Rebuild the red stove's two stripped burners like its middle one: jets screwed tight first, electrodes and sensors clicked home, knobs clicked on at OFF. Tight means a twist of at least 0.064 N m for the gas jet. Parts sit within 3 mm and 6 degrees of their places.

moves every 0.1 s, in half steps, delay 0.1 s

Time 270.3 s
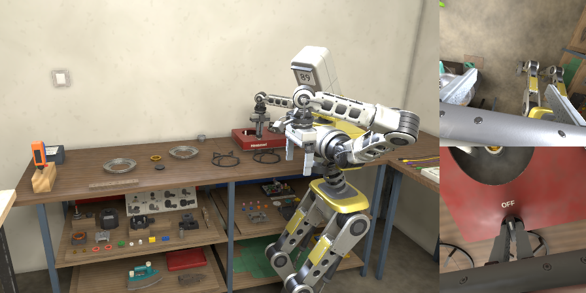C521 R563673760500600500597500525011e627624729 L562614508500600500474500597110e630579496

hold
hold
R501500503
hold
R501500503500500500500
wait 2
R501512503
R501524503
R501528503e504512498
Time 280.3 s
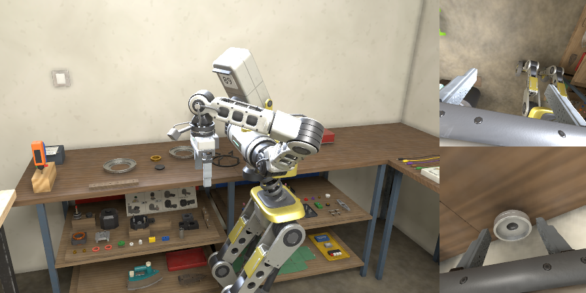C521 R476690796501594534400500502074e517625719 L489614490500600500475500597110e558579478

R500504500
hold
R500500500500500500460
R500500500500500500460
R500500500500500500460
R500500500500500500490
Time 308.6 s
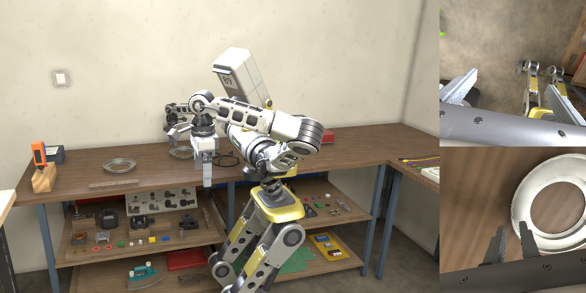C521 R436689755501600500579500438022e495624715 L489614490500600500475500597110e558579478

hold
R500514500
R499528497
R498530499
R500522500
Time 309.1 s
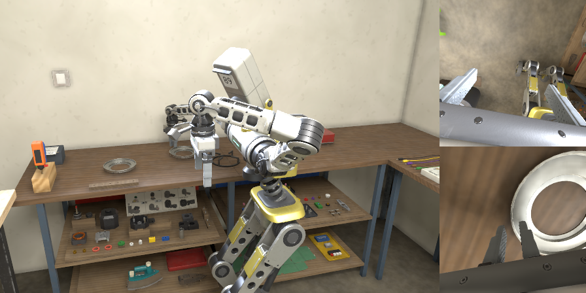C521 R436692754500600500579500438022e495624715 L489614490500600500475500597110e558579478

R502510501
R500502500
hold
R500500500500500500478
hold
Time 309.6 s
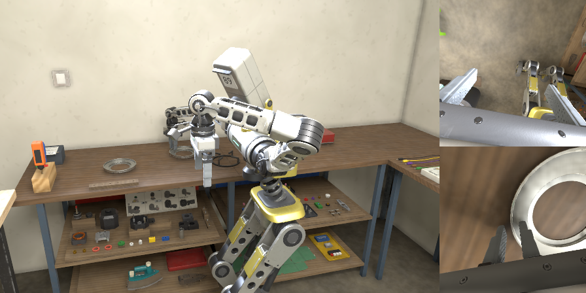C521 R436694754500600500579500438022e494625714 L489614490500600500475500597110e558579478

hold
hold
hold
hold
R506482502500498500500
R517462504500496500500
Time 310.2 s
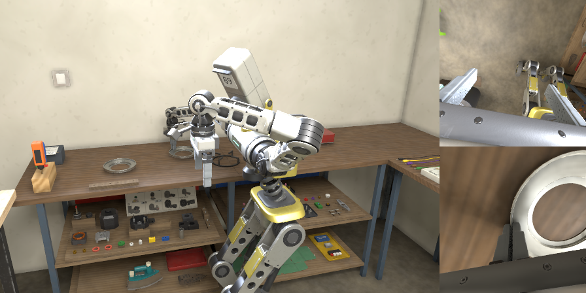C521 R436694755500600500579500439003e494625714 L489614490500600500475500597110e558579478

R539458510500488500500
R562466516500480500500
R580470521500474500500e579520516
R591468524498470499500
R593470523498468499500
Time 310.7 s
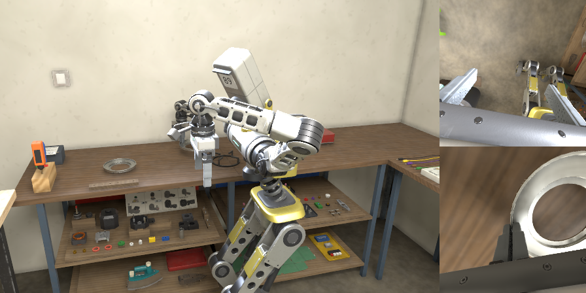C521 R451684759499600501588501453003e509626718 L489614490500600500475500597110e558579478

R595470524498468499500
R594468526500468500500
R594468526501468498500e561506496
R592468525499470497500e557502491
R592470525498470499500e553500490
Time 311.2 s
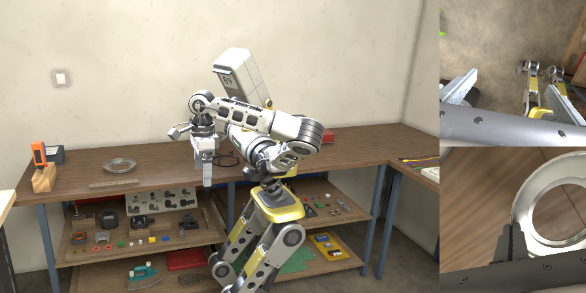C521 R477676765499600501598501482003e530629718 L489614490500600500475500597110e558579478

R594470526500468500500
R595468524500468500500
R595468524499468497500e544472489
R594472526499468497500e540468488
R594480526500468500500
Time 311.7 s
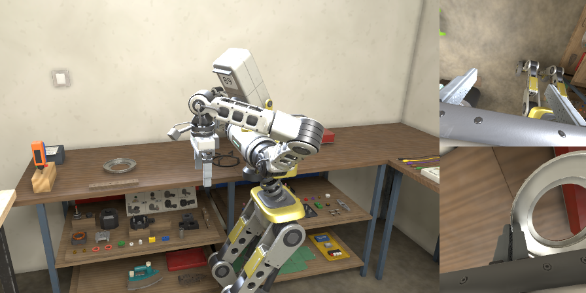C521 R503667772500600500599500512003e544626715 L489614490500600500475500597110e558579478

R597490525500468500500
R598498527501468498500
R594500526501468498500
R582502522501472498500
R565506518501478498500
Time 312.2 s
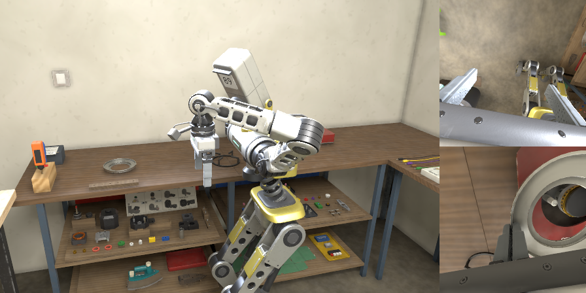C521 R529666779499600500591501540003e552622712 L489614490500600500475500597110e558579478

R541518511501486498500
R520526506501492498500
R508520503
hold
hold
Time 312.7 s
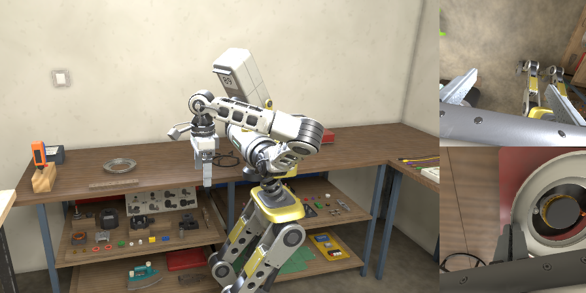C521 R537670781500600500587500549003e553623711 L489614490500600500475500597110e558579478

hold
R500512500e503514499 Le498500499
R503526499503500499500
R503532499506500499500
R503530499
R500528500
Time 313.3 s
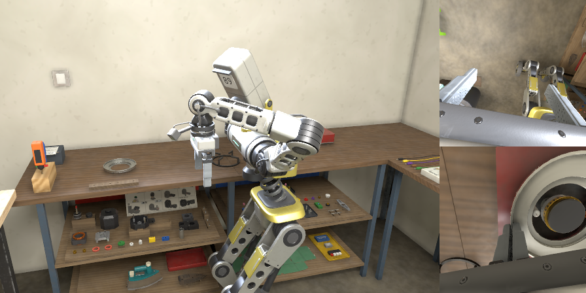C521 R537675781500600502587499549003e555626710 L489614490500600500475500597110e558579478

R500526500
R500518500
hold
hold
hold
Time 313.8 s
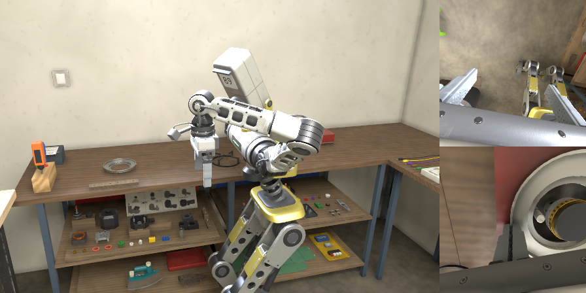C521 R537680781501600503587498549003e555629710 L489615490500600500475500597110e558579478

R503504499501502503512
hold
hold
R500502500
R498490499500498500500
R491470496500496500500
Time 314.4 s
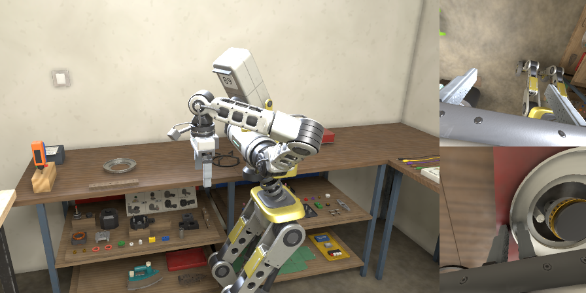C521 R537680781500600503587499549015e556629710 L489615490500600500475500597110e558579478

R472462488500490500507
R450472478500482500500
R431488467497474501500e500502500
R416500459497468501500e496510502
R405506454500464500500e493512503
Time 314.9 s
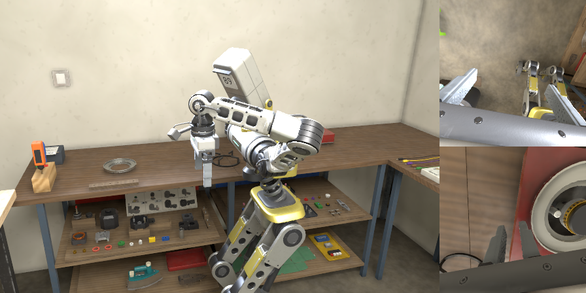C521 R527674777500600503580499560022e557627710 L489614490500600500475500597110e558579478

R403508450500464500500e485514507
R403510450499464502500
R406512450497464501500
R407510448498464499500
R408508446500464500500e465506515
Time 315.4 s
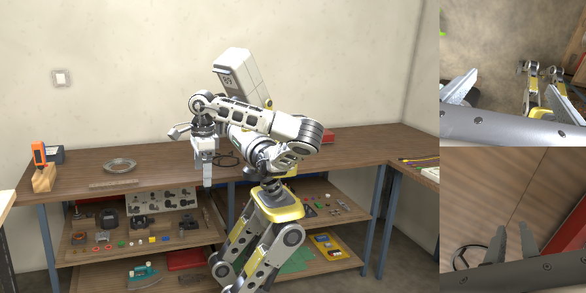C521 R501676763499600502555499583022e552629712 L489614490500600500475500597110e558579478

R408508446500464500500e461510514
R408508446499464502500
R408510444499464502493
R409510442498464499500
R409508442498464499500e437498515
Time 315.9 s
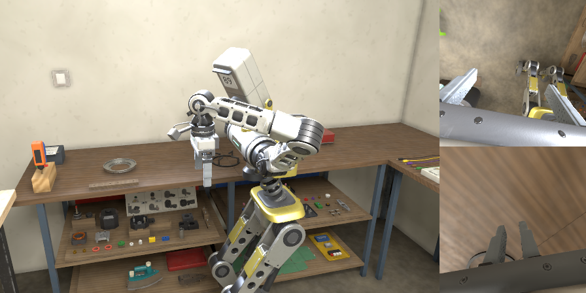C521 R476678749499600501524499597014e541629716 L489614490500600500475500597110e558579478

R412508441500464500500e436498512
R412510441500464500500e434498508
R413510440500464500500
R413508440499464502507
R414510438500464500500
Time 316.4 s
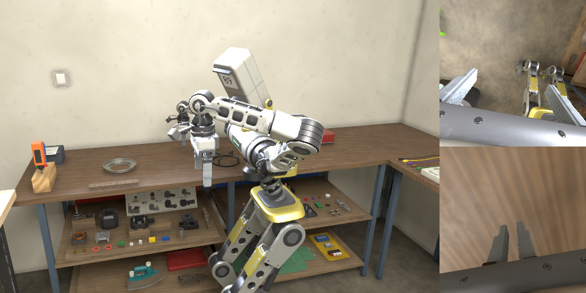C521 R451681732499600501490499599015e522628719 L489614490500600500475500597110e558579478

R413508435500464500500
R416510435500464500500
R416508435499464502500
R416508435500464500500
R417508433500464500500
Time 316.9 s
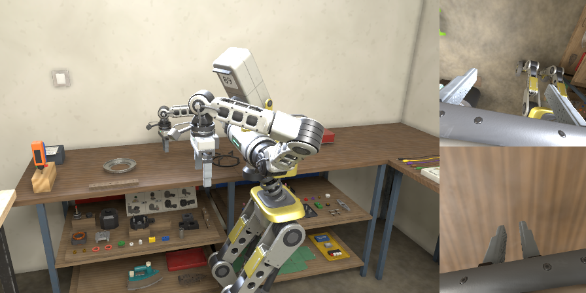C521 R428684715499600500457500590022e500624716 L489614490500600500475500597110e558579478

R417510430500464500500
R420508430500464500500
R420508430500464500500e417494448 Le499500502
R421510431500466500500e423494439
R425508433499466502500
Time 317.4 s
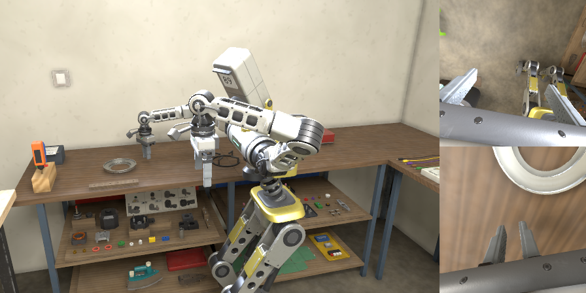C521 R405686696500600500429500570022e476622705 L489614490500600500475500597110e558579478

R438510442500470500500
R455512457500478500500
R472508473500488500500
R488504489
R497500498501498503500
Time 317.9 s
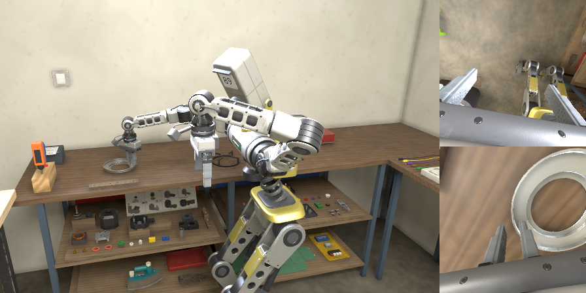C521 R390689683501600500414501551022e461624690 L489614490500600500475500597110e558579478

hold
hold
hold
R501514503
R501526503
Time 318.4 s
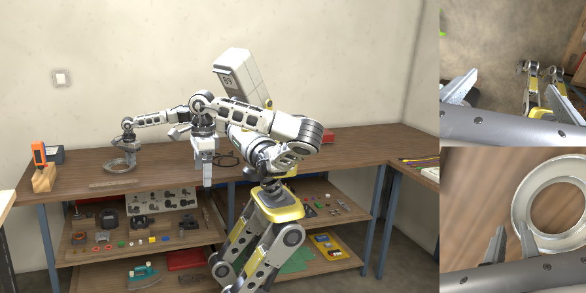C521 R390689682500600500414500551022e461624690 L489614490500600500475500597110e558579478

R501528503
R500522500
R500512500
hold
hold
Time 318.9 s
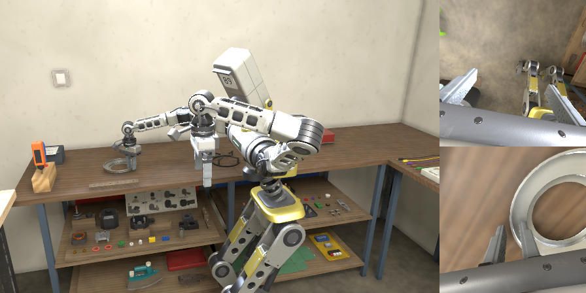C521 R390694683500600500414500551022e461626689 L489614490500600500475500597110e558579478

R500500500500502500478
hold
hold
hold
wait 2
R502470501
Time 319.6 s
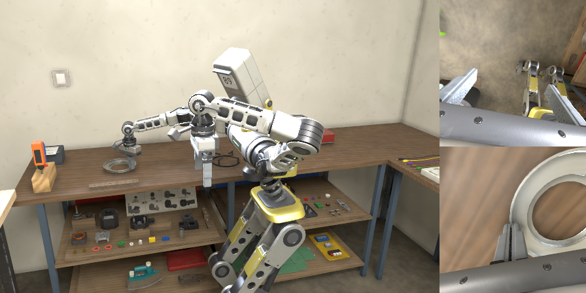C521 R390695683500600500414500551001e461626689 L489614490500600500475500597110e558579478

R502440501
R500426500500500500500
R498432499
R498458499
hold
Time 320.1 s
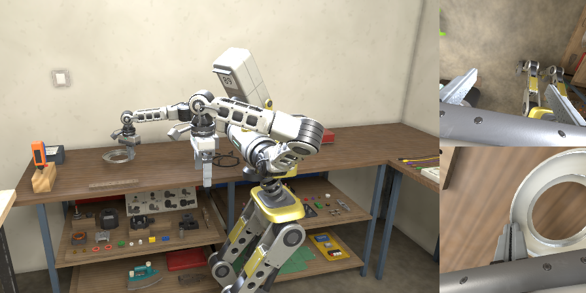C521 R390680683500600500414500551001e462621690 L489614490500600500475500597110e558579478

R500498500
hold
B499500500
B495500500
B488500500
B480500500
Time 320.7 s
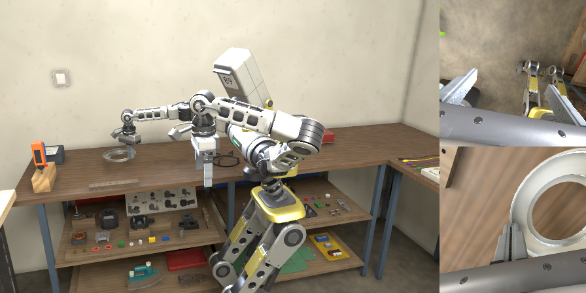C521 R391679683501600500414501551001e462620691 L490615490500600500475500597110e558579478

B472500500
B464500500
B457500500
B451500500
B445500500
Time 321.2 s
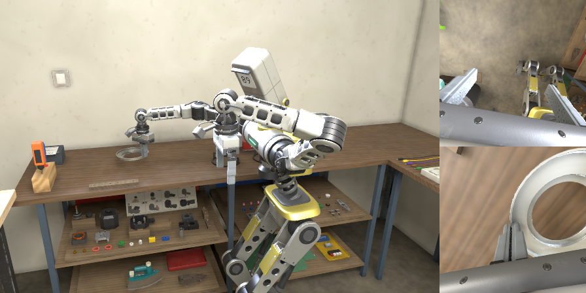C521 R409679688501600500414501551001e478620695 L509615495500600500475500597110e574579482

B440500500
B436500500
B433500500
B431500500
B430500500
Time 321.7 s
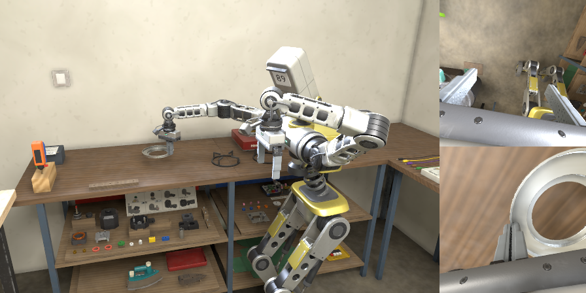C521 R443679696501600500414500551001e511620703 L542614503500600500475500597110e607579490

B430500500
B431500500
B432500500
B435500500
B439500500
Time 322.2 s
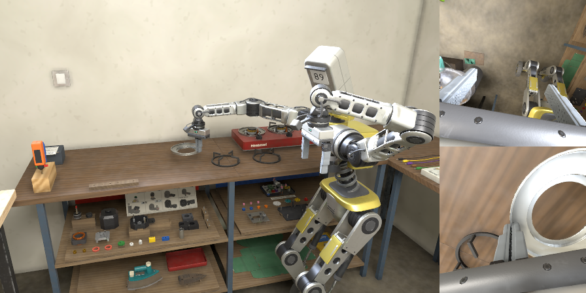C521 R480679705500600500414500551001e548620712 L579614513500600500475500597110e644579499

B444500500
B450500500
B456500500
B462500500
B470500500
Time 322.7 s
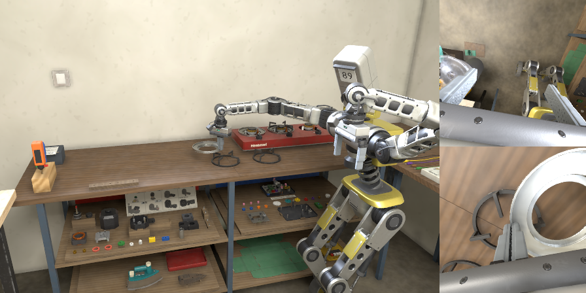C521 R507679712500600500414500551001e576620719 L606614519500600500475500597110e672579507

B478500500
B486500500
B494500500
hold
hold
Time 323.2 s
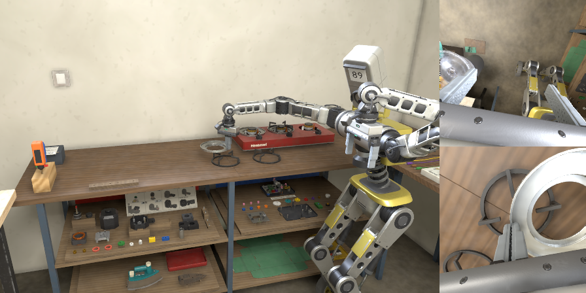C521 R515679714500600500414500551001e587620722 L615614522500600500475500597110e683579509

R520490514500508500500
R543480530500516500500
R561472545502524501500
R571468552502530501500
R578466556499532502500
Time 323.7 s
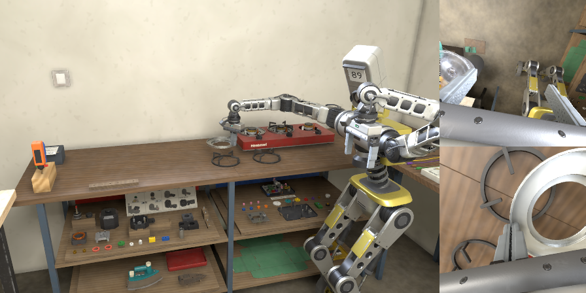C521 R525675721500600500422500563001e594619730 L614614521500600500475500597110e683579509

R581466556499532502500
R580466557500532500500
R580468557501532498500
R581474558501534498500
R584482558500534500500
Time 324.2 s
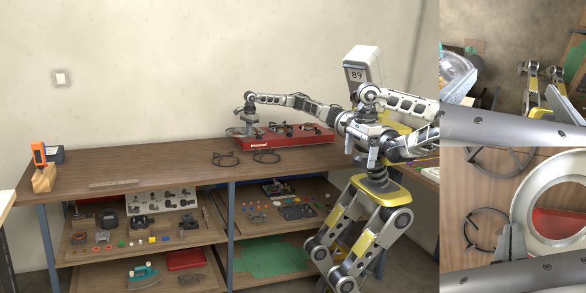C521 R547666737500600500445500584001e616621744 L614614521500600500475500597110e683579509

R583486560500534500500
R583486560500534500500
R583488560500532500500e574532510
R584492561500532500500e573524507
R584496558501534498500e575504503
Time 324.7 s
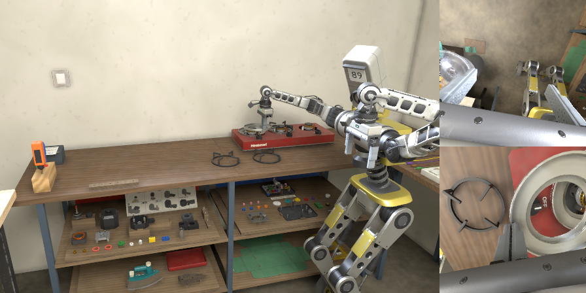C521 R570663753499600500474500597001e637628750 L614614521500600500475500597110e683579509

R586498559501534498500e578488500
R583498560500534500500e578480496
R583500560500534500500e576466492 Le500498500
R584500561501534498500e573452485
R584498561503534499500e565460484
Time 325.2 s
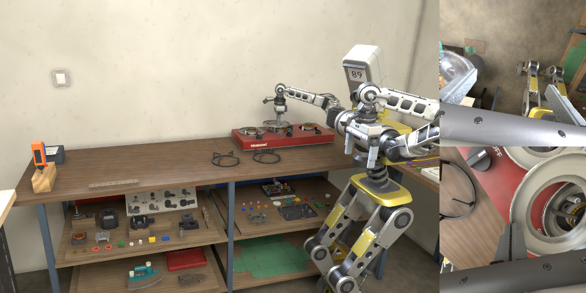C521 R593663769500600500507501600001e659624749 L614614522500600500475500597110e683579509

R583496560503534499500
R583498560501534498500
R584500561501534498500
R586500559503534499500e536502486
R584500558502534501500
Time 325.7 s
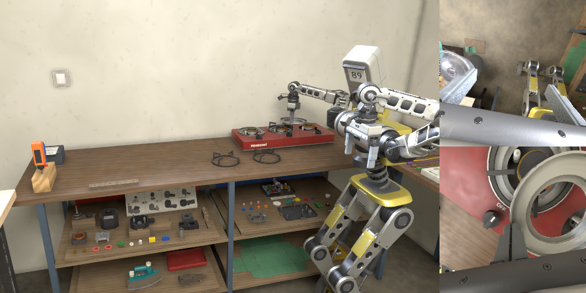C521 R616662786500600500538500592001e673618745 L614614522500600500475500597110e683579509

R581504558500532500500
R570512550501528498500
R553522536501522498500
R533534523503514499500
R516538511
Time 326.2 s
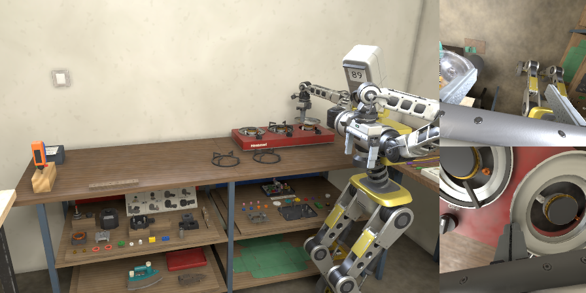C521 R635666798500600500561500579001e679619742 L614614521500600500475500597110e683579509

R505524503501502498500
hold
hold
R500498500
R502500501
R503504502499500497500
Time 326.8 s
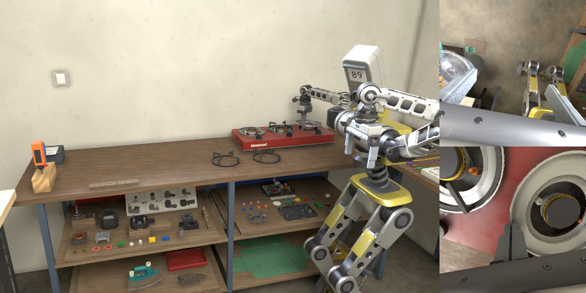C521 R636670799500600500562499578001e680620742 L614614521500600500475500597110e683579509

R505510503497500493500e488508506
R503522502
R500532500499500497500
R503532499501500498500
R500528500
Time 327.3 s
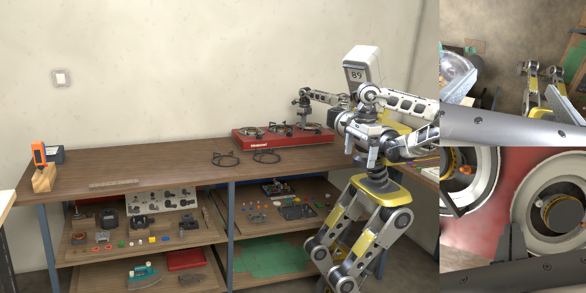C521 R637675800504600499562499578001e678623743 L614614522500600500475500597110e683579509

R500516500
R502506501
hold
hold
R502502501498500499514
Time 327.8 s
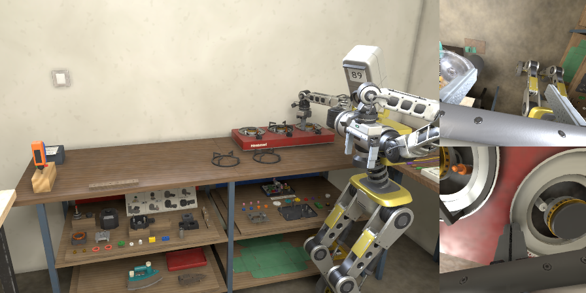C521 R637679799503600500562498578001e679624743 L614615521500600500475500597110e683579509

hold
hold
hold
R498488496
R493470493
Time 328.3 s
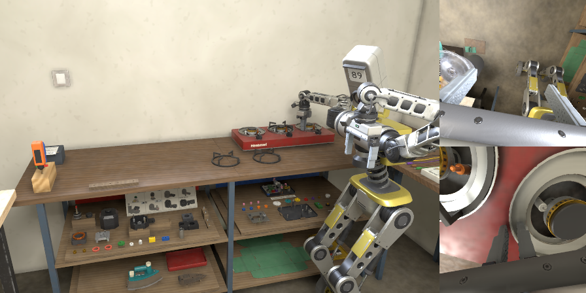C521 R637679800504600499562499578015e678624743 L614614521500600500475500597110e683579509

R482460480500500500509
R466466462
R450474446e504496498
R439480434501498503500e504500498
R436484427
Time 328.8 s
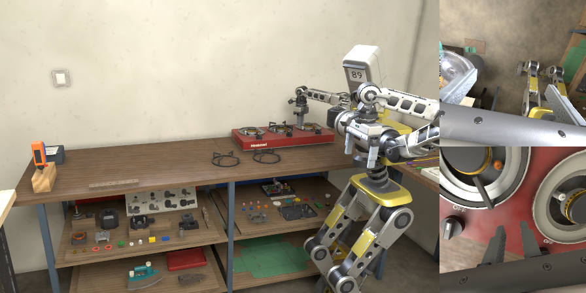C521 R628670790504600499562498579024e679621742 L614614521500600500475500597110e683579509

R437488422e492504504
R436492420
R438498421499498502500
R441502420
R440506417499498502500
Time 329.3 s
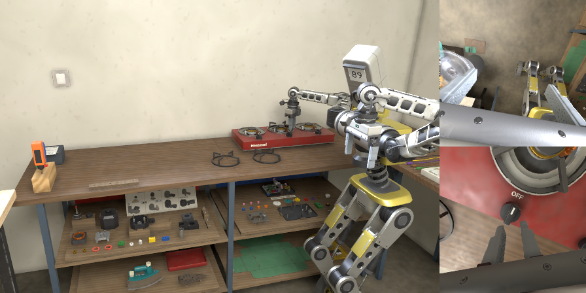C521 R611668769502600500561499579024e677621743 L614614521500600500475500597110e683579509

R442514419e468510514
R445522418499498502500
R446528419
R449530419
R450530417501498503500
